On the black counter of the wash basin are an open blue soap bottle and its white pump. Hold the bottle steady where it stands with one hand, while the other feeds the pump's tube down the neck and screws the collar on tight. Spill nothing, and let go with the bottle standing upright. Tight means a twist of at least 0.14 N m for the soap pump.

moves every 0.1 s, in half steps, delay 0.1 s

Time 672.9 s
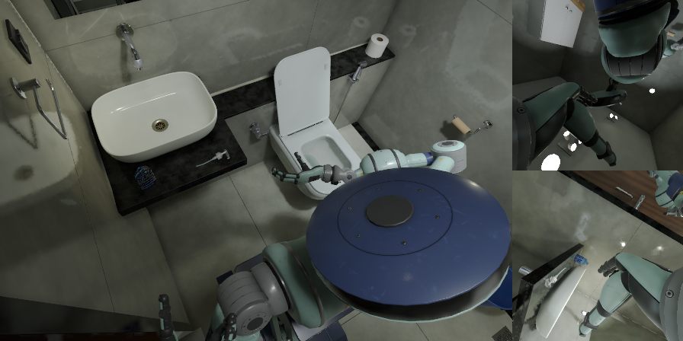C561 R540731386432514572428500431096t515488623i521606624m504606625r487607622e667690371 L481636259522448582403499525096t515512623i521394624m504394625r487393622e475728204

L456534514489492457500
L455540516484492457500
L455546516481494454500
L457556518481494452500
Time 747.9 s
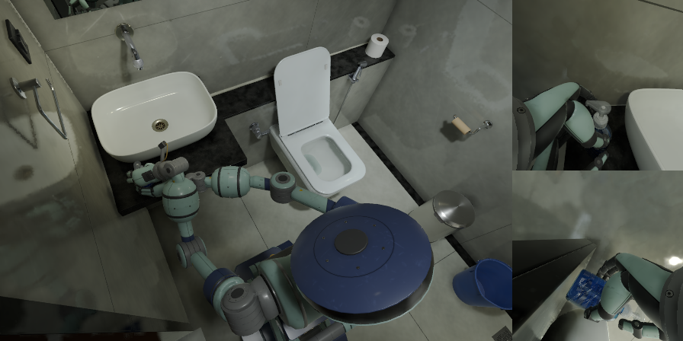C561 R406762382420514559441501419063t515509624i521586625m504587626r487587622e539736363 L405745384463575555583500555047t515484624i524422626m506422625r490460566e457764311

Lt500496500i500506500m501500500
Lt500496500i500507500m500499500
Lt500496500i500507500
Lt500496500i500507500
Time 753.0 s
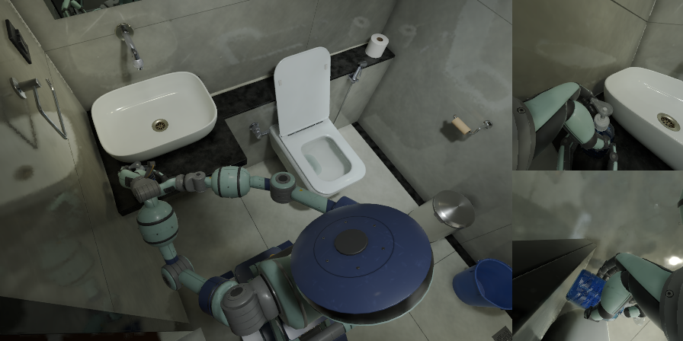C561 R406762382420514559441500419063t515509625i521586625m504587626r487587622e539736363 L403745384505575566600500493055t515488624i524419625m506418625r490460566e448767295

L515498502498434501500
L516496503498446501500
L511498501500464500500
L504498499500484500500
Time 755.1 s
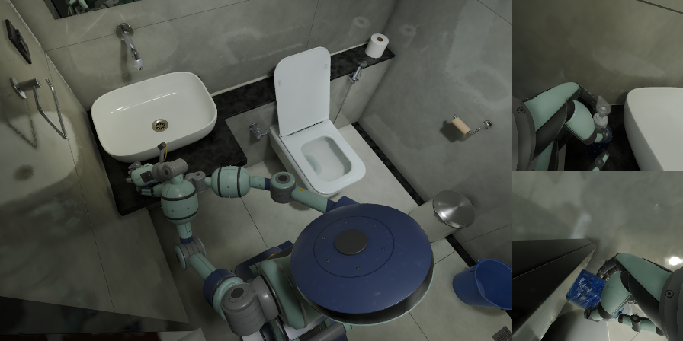C561 R406762382420514559441501419063t515509625i521586625m504587626r487587622e539736363 L404745384466575556585500552032t516475625i524436626m506422626r490460566e456764309

Lt500489498i499508498m500506499r500500499
L501500497t501479494i498513497m500511497r500500497
Lt502471490i497516495m500514496
Lt502473490r500500497
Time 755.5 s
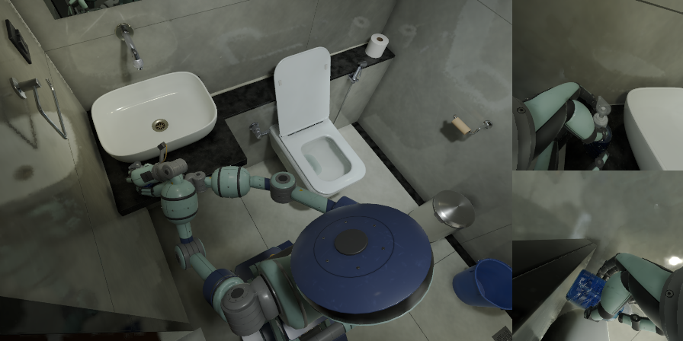C561 R406762382420514559441501419063t515509625i521586625m504587626r487587622e539736363 L404745384466575556585500552028t516473624i524436626m507424625r490460564e456764309

L501502497500506500500t502472490i497517494m499514496r500500497
L499502496500520500500e487502485
L496502495500536500500r500499497
L494502495500548500500
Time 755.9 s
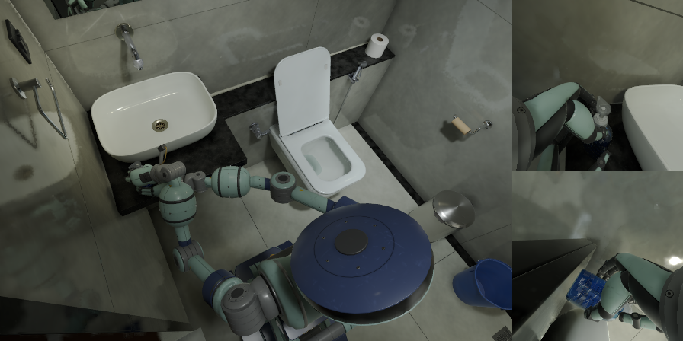C561 R406762382420514559441501419063t515509625i521586625m504587626r487587622e539736363 L404745384471575559590501543027t517473624i523437626m506425624r490460560e455765307

L495502497500556500500
L494500495501558497500t499472490m500511498r500499498
L494500495501554497500
L494500495501544497500
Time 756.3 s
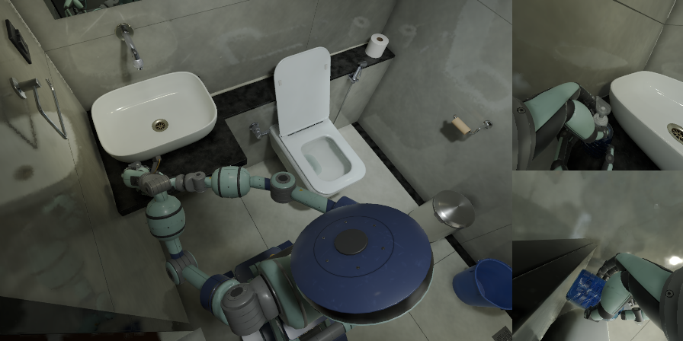C561 R406762382420514559441501420063t515509625i521586625m504587626r487587622e539736363 L404745384496576565600501505025t519473625i523437625m507429624r490458557e450768298

L497500497500530500500t497471489m499507498r500499499
L501500496500514500500e490492495
hold
hold
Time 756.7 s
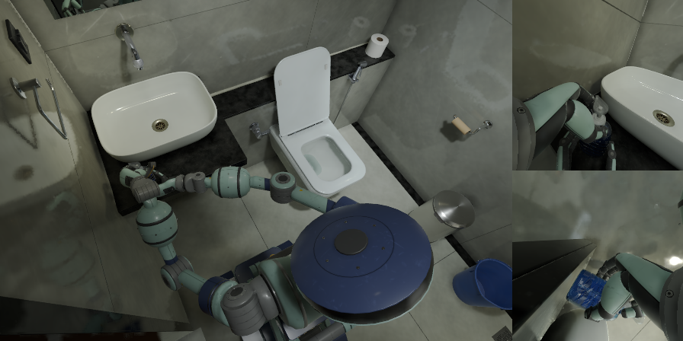C561 R406762382420514559441501420063t515509625i521587625m504587626r487587622e539736363 L404745384507576565599501488023t518471624i523438625m506429624r490457556e447767293

Lt497474490
Lt498487496i499508498m500504499
Lt501500500i500501500m500501500
Lt500501500i500499500m500499500
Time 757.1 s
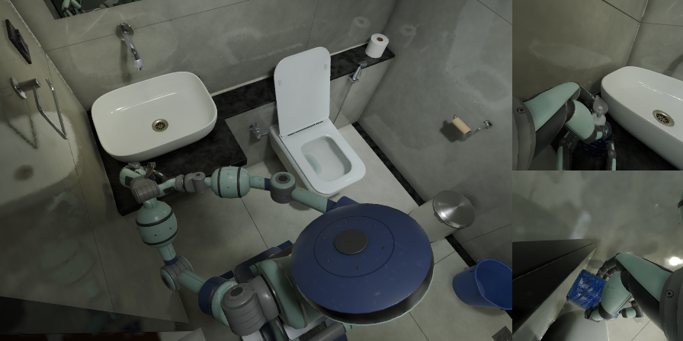C561 R406762382420514559441501419063t514509625i521587625m504587626r487587622e539736362 L404745384507575565599501488023t517472624i523437626m506429624r490457556e446767293

hold
Lt499500499i500500499m500498500
Li500500499m500498500
Lt499504500i499496500m500494501
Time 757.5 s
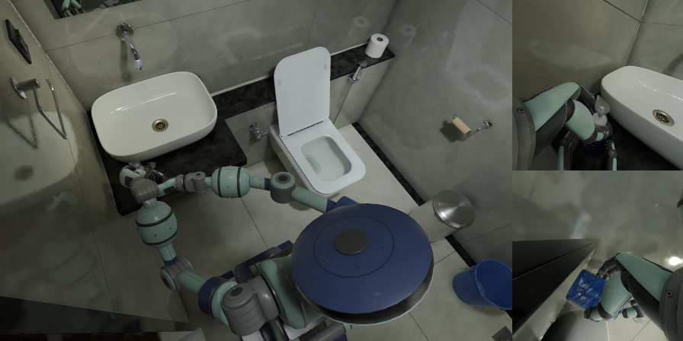C561 R406762382420514559441501419063t515509625i521587625m504587626r487587622e539736363 L404745384508575565599501487027t518474624i523435626m507428624r490457556e446767293

Lt497510500i499487500m500489501r500502505
Lt497514500i500482499m500487501r500503506
Lt498510500i501488499r500502506
Li501496500m500497500r500500505
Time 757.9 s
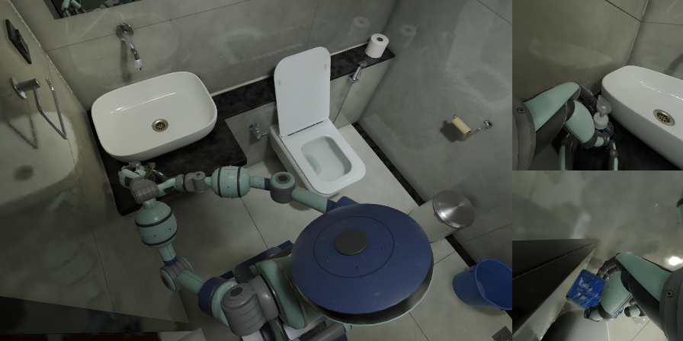C561 R406762382420514559441501419063t515509625i521587625m504587626r487587622e539736363 L404745383508576565599501487049t516483624i523423625m507416625r490459560e446767292

hold
L499498498500492500500m500502500r500500502
L497498499500478500500m500503500r500500501
L502498499502464499500
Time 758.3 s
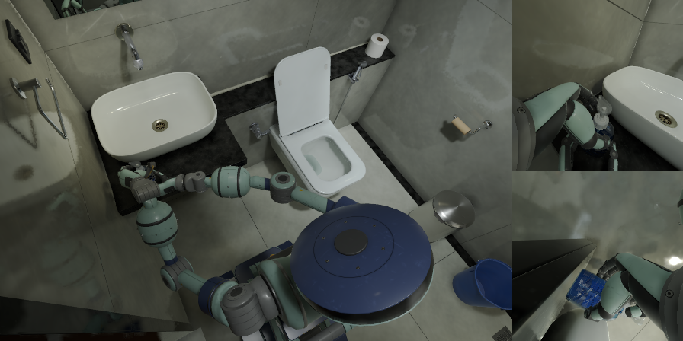C561 R406762382420514559441501419063t515509625i521587625m504587626r487587622e539736363 L403745383505576565600500492057t515488624i524419625m507414625r490460565e447767293

L506498498502450499500m500503500
L510498499500442500500m500503500
L510498499498442501500
L511498501498446501500
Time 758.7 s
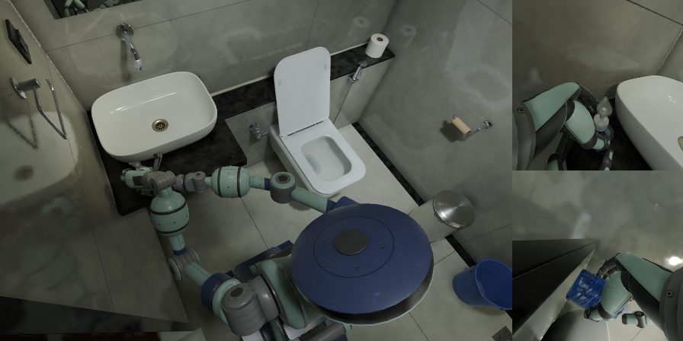C561 R406762382420514559441500419063t515509625i521587625m504587626r487587622e539736363 L403745383484575564597500524055t515488624i524419625m507417625r490460566e452767301

L511500503500456500500
L509498503500470500500
hold
hold
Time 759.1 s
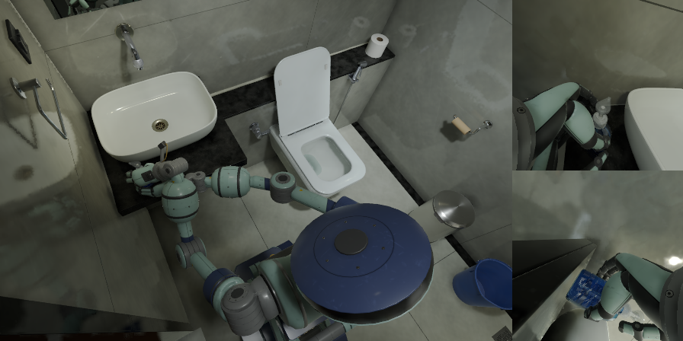C561 R406762382420514559441500419063t515509625i521587625m504587626r487587622e539736363 L405745384464575555583500555055t515488624i524419625m507418625r490460566e457764310

L501500496500500500500
hold
L501498497t500496500i500504500m500504500
Lt500495500i500505500m500505500
Lt500495500i500505500m500505500
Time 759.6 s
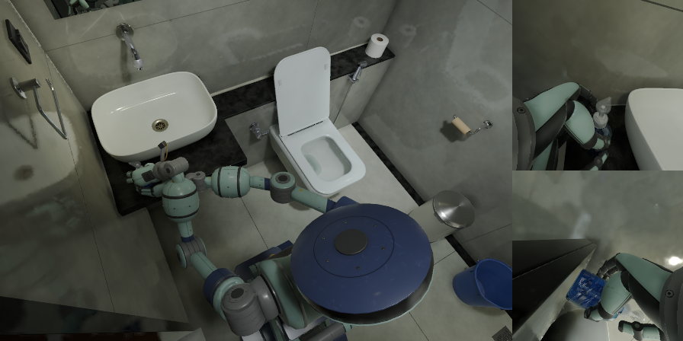C561 R406762382420514559441500419063t515509625i521587625m504587626r487587622e539736363 L405745384464575555583500555053t515487624i524420625m507419625r490460566e457764310

Lt500496500i500505500m499500500
Lt500496500i500505500m500499500
Li500505500
Lt500496500i500505500
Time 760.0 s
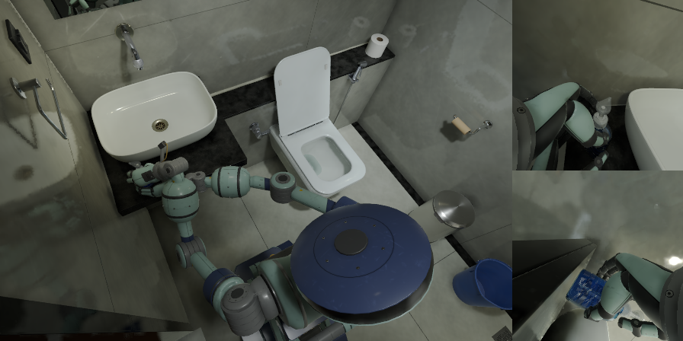C561 R406762382420514559441500419063t515509625i521587625m504587626r487587622e539736363 L405745384464575555583500555043t515482624i524427625m506421625r490460566e457764310

Li500505500
Lt500496500i500505500
Li500505500
Lt499497500i500505500
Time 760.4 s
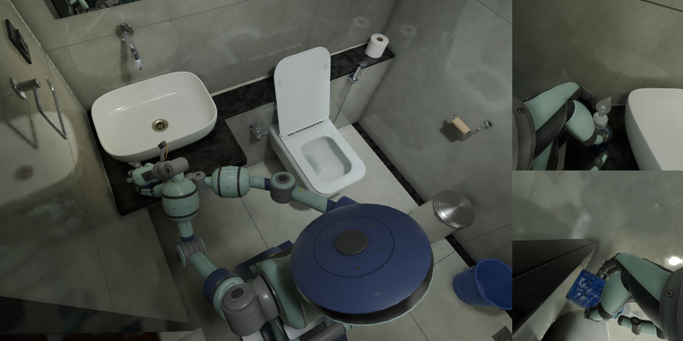C561 R406762382420514559441501419063t515509625i521587625m504587626r487587622e539736363 L405745384464575555583500555036t516478624i524433625m507421625r490460566e457764310

Lt499500500i500501500m500501500
Lt500492499i499504499m500505499r500500499
Lt501484496i499508497m499509498r500500497
Lt501479494i498511496m499510497
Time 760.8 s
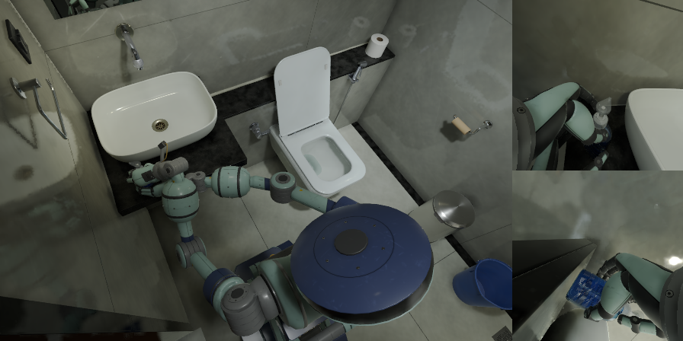C561 R406762382420514559441500419063t515509625i521587625m504587626r487587622e539736363 L405745384464575555583500555033t516476624i524435626m507422625r490460565e457764310

Lt501479493i498511496m499511497r500500497
L499500498500506500500t501477492i498512496m500513496r500500497e493494498
L499500496500518500500
L498500494500530500500r500500497
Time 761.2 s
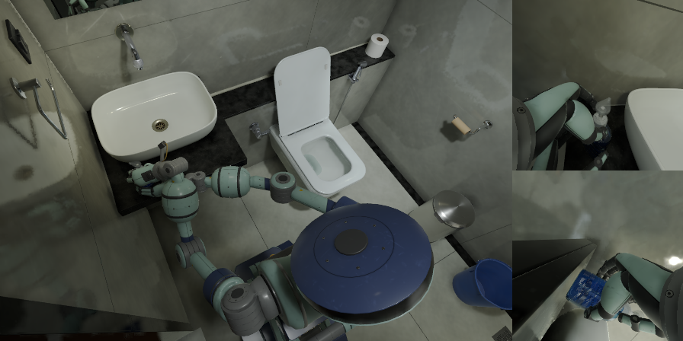C561 R406762382420514559441500419063t515509625i521587625m504587626r487587622e539736363 L405745384464575555584500555028t517472624i523436625m506423625r490459562e456764310

L496500495500540500500t500480493i499511496m499511497
L495500497502546499500t499477492i499512496m499511498r500499497
L495500497502548499500t498476491
L496500495502544499500t498474491i498514496m500512498r500499498
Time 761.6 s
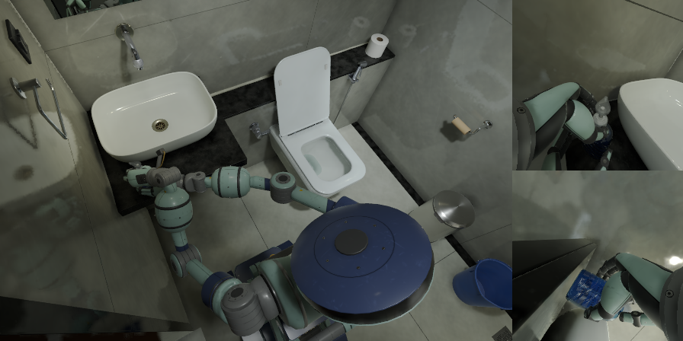C561 R406762382420514559441501420063t515509625i521587625m504587626r487587622e539736362 L404745384481576563596501529026t518472624i523437624m506426624r490459558e453767302

L496500493502536499500r500499499
L496500493499524498500
L498502494499512498500t498476491i498513496m499511497r500499499
Rt506529495m501488498r499496500 L498502494
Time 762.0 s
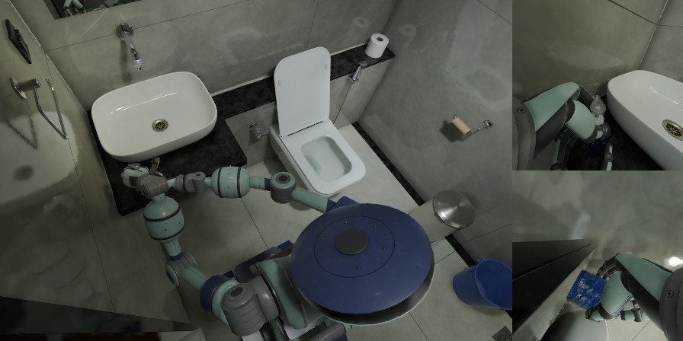C561 R406762382420514559441501419063t513509625i521587625m504588626r487588622e539736362 L404745384497575566600501504020t518469623i523440624m507429624r490458556e449768296

hold
hold
L499502498499502498500t497472488i498515494m499513496
Rt507529495m500488498 L499502503499508498500t497471488e493492504
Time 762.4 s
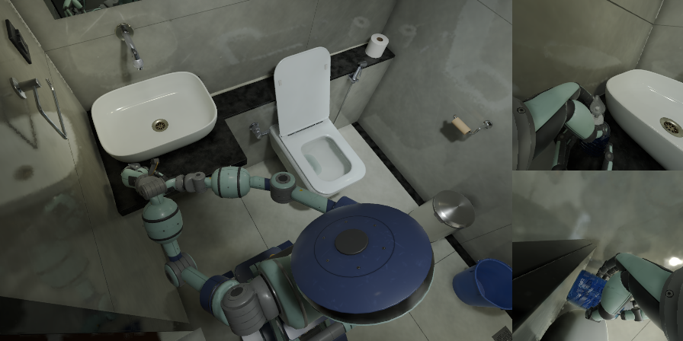C561 R406762382420514559441501419063t513509624i521587625m504588626r487588622e539736362 L404745384499575566600501501019t518469623i523440625m507429624r490457555e449768296

L499502503499514498500t498471488i498515495m499514496e490490501
L498504501499516498500m498515495
L497504497500518500500
L496502495498520501500t500473488i498512495m498516494
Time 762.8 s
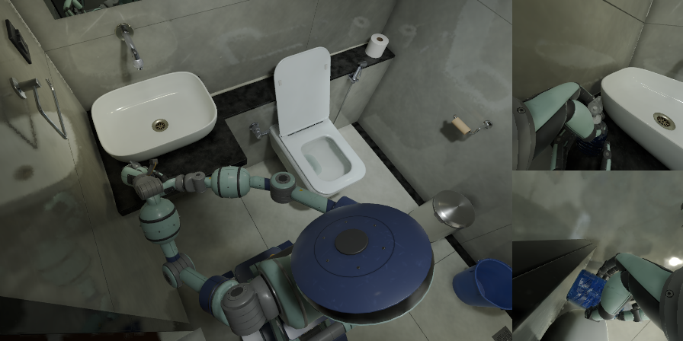C561 R406762382420514558441501419063t515509624i521587625m504588626r487588622e538736362 L405745386506575566600500491012t516465623i523445624m507430624r490457555e448767295

R508500500 L496502493497518499500
L496502495499514498500i498509497m500517495
hold
hold
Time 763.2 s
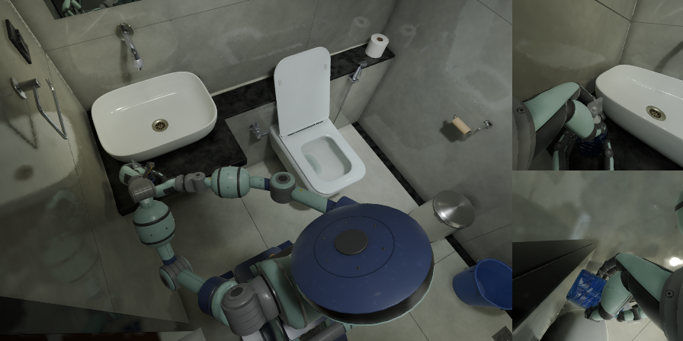C561 R406762382420514559441501419063t515510624i521587626m504588626r486588622e538736362 L405745386514576564598501478011t516464623i523447623m506431624r490457555e446766293

L498504492499500498500t500475488i498509496m498517493
Rt507528495
L496504493499500498500t500481492i499507497m498513495
Lt500493498i500502500m500505499
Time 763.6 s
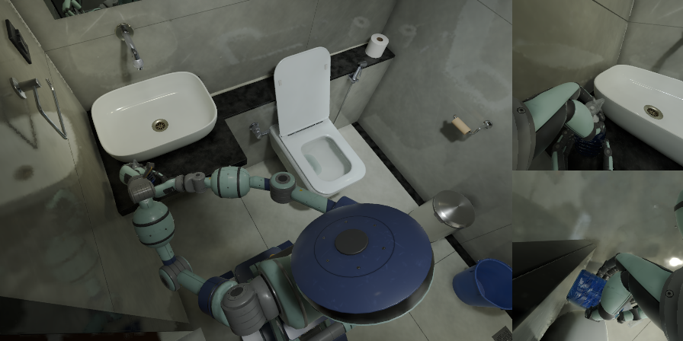C561 R406762381420514558441501419063t514510624i522587626m504588626r486588622e538735362 L405744386514575564597501477006t515461622i523449623m507432625r490457555e446766293

Lt500501500i500499500m501500500
Li500499500m500499500
L496502493t500500499i499499500
Li499499500m500498500
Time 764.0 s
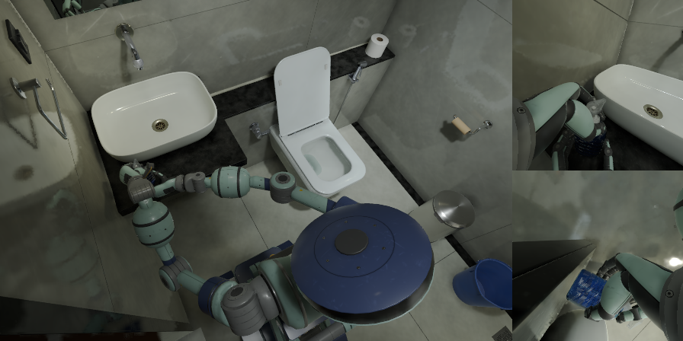C561 R406762382420514558441501419063t515510624i522587625m504588626r486588622e538735362 L405745386515575564597501476010t516464623i523447624m508432625r490457555e446766292

Lt499501500i500497500m500496500
Lt498507500i500490500m500492500r500501503
Rt506528495i499482498m499488498r501495500 Lt498514501i501484500m499488500r500501505
Lt497519501i500479500m499489500r500501506
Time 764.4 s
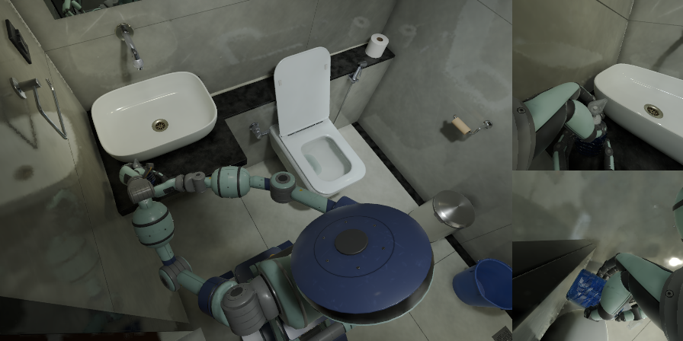C561 R406762382420514558441501419063t516510624i521587625m504588625r486588622e538735363 L405745386515575564597500476019t517468623i523442624m508427625r490457556e446766292

Li500485501m499494500r500501506
Lt500505500i500494501m499500500r500501505
hold
Rt503529495i500483499 Lt501498500m500503500r500501502
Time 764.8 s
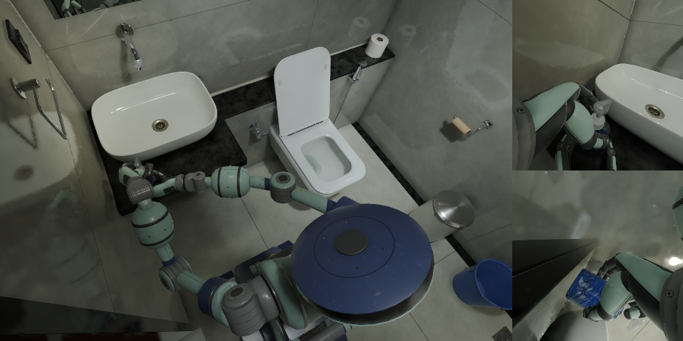C561 R406761382420514558441501419063t517509624i521587625m503587625r487586622e539735363 L404745385515575564597500477051t514486624i524422625m506417625r490459564e445766292

L501498497500498500500m500503500
L503498495500488500500m500503500
Rt502529495 L502498493500478500500m500503500
L504500492500466500500
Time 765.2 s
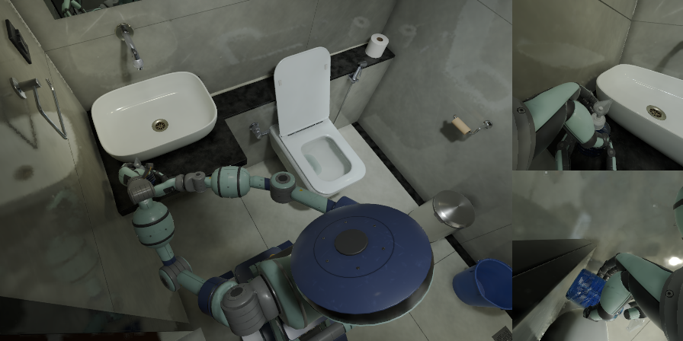C561 R406762382420514558441501419063t517509624i521587625m503587625r487586622e539736363 L404745385512575565598500481047t515484624i524423625m506421625r490460566e446767293

L505500490500458500500
L505498490500460500500
L504498492500468500500
L503498495500480500500
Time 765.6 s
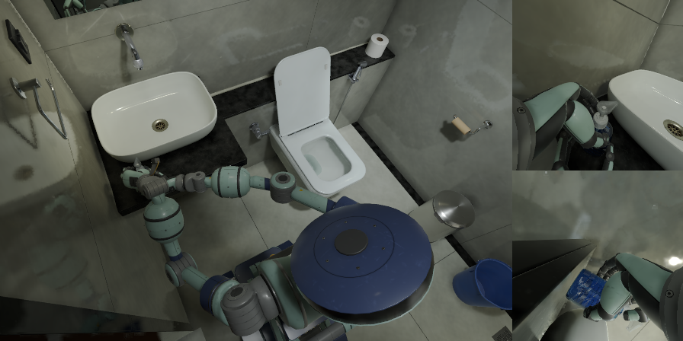C561 R406762382420514558441501419063t517509624i521587625m503587625r487586622e539736363 L404745383497575566600500505046t515484624i524423625m506423625r490460566e450768297

Rt501529495 L501500497
hold
hold
Li500501500m500501500
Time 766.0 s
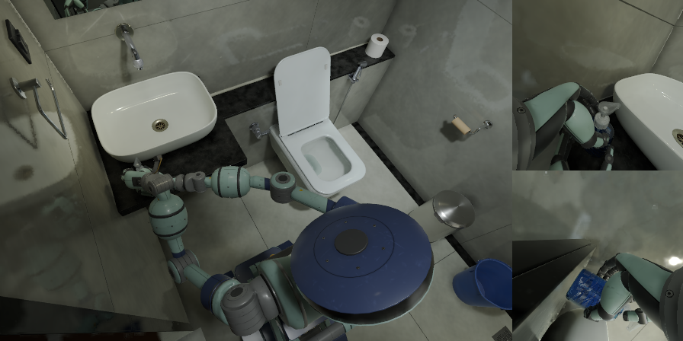C561 R406762382420514558441501419063t516509624i521587625m503587625r487587622e539736363 L404745383489575565599500517046t515484624i524423625m506423625r490460566e451768299

Lt500496500i500504500m500504500
Li500504500
Lt500496500i500504500m500504500
Lt500497500i500504500m500499500
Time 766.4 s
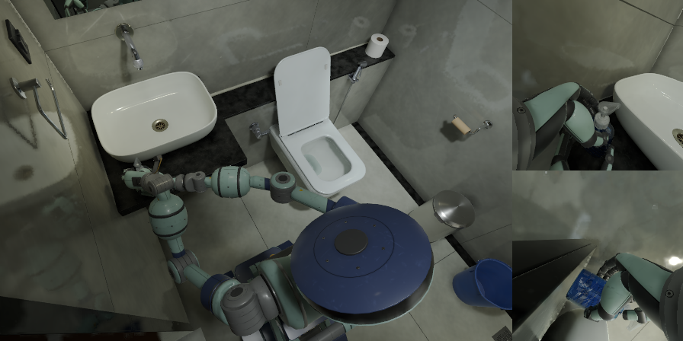C561 R406762382420514559441500419063t516509624i521587625m503587625r487587622e539736363 L404745383489575565599500517042t515482624i524425625m506425625r490460566e451768299

Lt500497500i500504500
Lt500497500i500504500
Rt501529495m501489498 Lt500497500i500504500
Lt500497500i500504500
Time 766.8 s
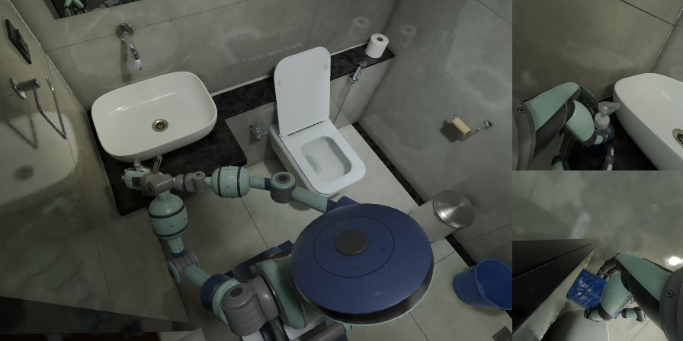C561 R406762382420514559441500419063t516509624i521587625m503587625r487587622e539736363 L404745383489575565599500517035t515477624i524431625m506424625r490460566e451768299

Lt500497500i500504500
Li500504500
Lt500496499i500502499m500503499
Lt501484496i499507498m500508498r500499498
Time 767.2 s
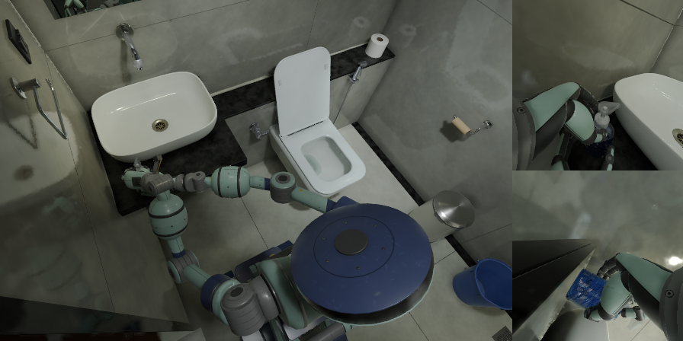C561 R406762382420514559441500419063t515509624i521587625m504587625r487587622e539736363 L404745383489575565599500517031t515475624i524435626m506424625r490460566e451768299

Lt502474492i498512496m500513497r500500497
Lt502472490i498514495m499512496r500500497
Lt503472490i498515495m499513496r500500497
L499500498500502500500m499514496r500500497
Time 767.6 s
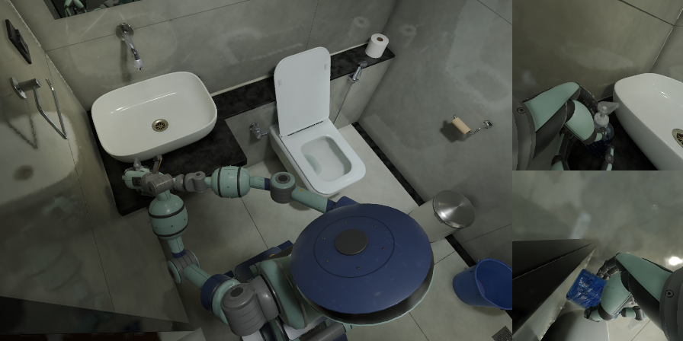C561 R406762382420514559441500419063t515509624i521587625m504587625r487587622e539736363 L404745383489575565599500517027t515473624i524435625m507426625r490460563e451768299

L499500498500510500500t503469488i497517494m499516495r500500497
L497500499500518500500r500500497
L496500499500528500500r500499497e483492485
L496500499500534500500m500514496
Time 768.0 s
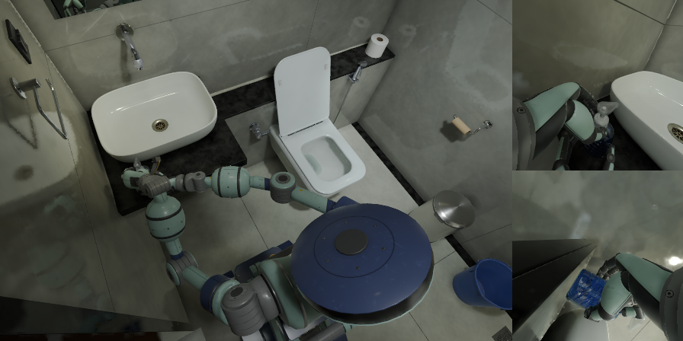C561 R406762382420514559441501419063t515509624i521587625m504587625r487587622e539736363 L404745383495576565600501507026t516473624i523436625m506428624r490460559e450768297

L496500499501536497500
L496500501501532497500t501468487r500499499
L498500501502520499500
Lt499470489i499514496m499509498r500499499
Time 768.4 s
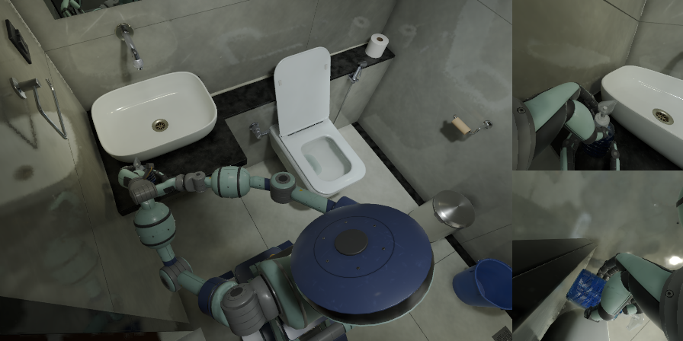C561 R406762383421514559440501420063t515509624i521587625m504587625r487587622e539736362 L403745383510576565599501484026t518474624i522436625m507430624r490458557e446767292

Lt499467487i499516495m499510497r500499499
hold
Rt500522497i500487499m501491499r501497500 Lt499475491i499512496m499508498
Rt500507500i500496500m500497500r500499500 Lt499491498i500504499m500503499
Rt500499500i500501500m500501500r500501500 L501498497t500501500i500499500m500499500
hold
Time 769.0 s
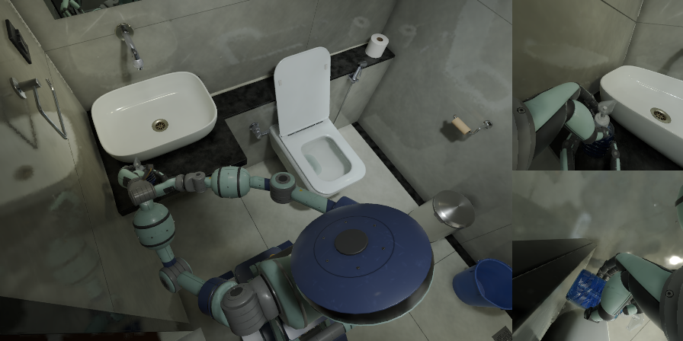C561 R406762382421514559440500420065t515508624i521587625m504587625r487587622e538736362 L403745383511575565598501483027t518475625i522436625m506430624r490457556e446767291

Ri500501500m500501500r500502500 Li500499500
Rt501500500i500501500m500501500 L501494496t500500499m500498500
R508498493t500498500i500503500m500503500r500503500 L500492492t500502500i500497500m500496501
R513498489t500493500i500506500m500506500r500506500 L498486488500500500500t499508500i500492500m500492501r500502503
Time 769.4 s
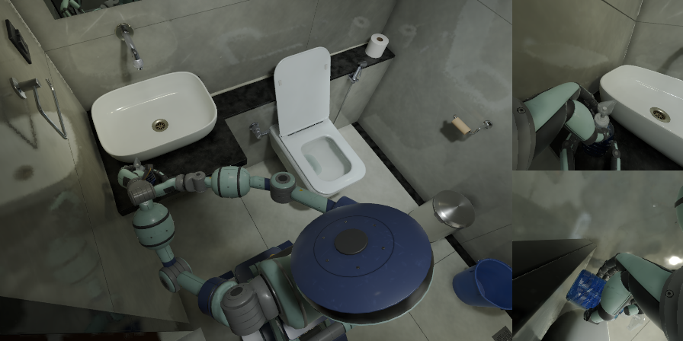C561 R406762382420514559441500419068t515506624i521589625m504589625r487589622e539736362 L404745383512575565598500482030t518476624i523434625m506428624r490457556e446767291

R520498483t500490500i500509500m500509500r500509500 L499480484t498511500i500489500m500490501r500502506
R528496476t500490500i500506501m500510500r500510500 L499474477t498510500i501489500m500489501r500502506
R536494474i500505501m500507500r500507500 L497466471t498505500i501493500m500494500r500501506
R541490470501500502500i500503500m500503500 L498458467i501496500m500498500
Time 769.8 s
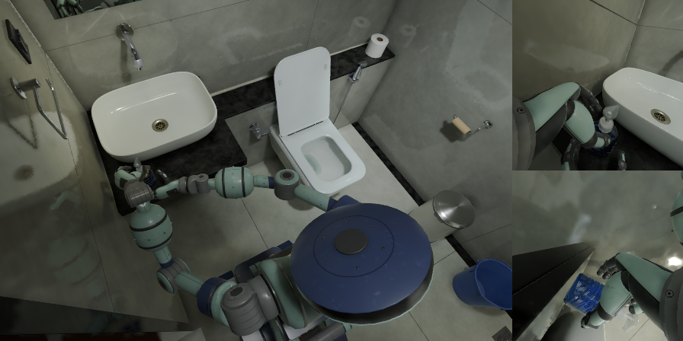C561 R410761379420514559441500419089t515495624i521598626m504600625r487600622e543738367 L403740379511575565598500482054t516487624i523421625m507416625r490460562e444766291

R545486465i500500499m500500499r501500500 L501452464m500501500r500500503
R556484457i500500499m500498500r501499500e541530525 L504444461m500502500
R561478454i500504498 L509438462m500502500
R554480458r500499500 L507452470m500503500
